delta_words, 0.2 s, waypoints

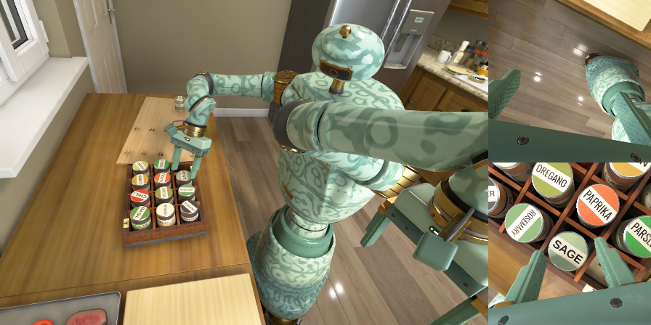R -118 548 608, -18 93 -33, -88 0 48, 58. L 254 311 175, 0 100 0, -40 0 91, 110. Base. Camera 649, 8 63 77, 99 -13 0

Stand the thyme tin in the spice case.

R left 8 up 24 away 40 L right 0 B500500500
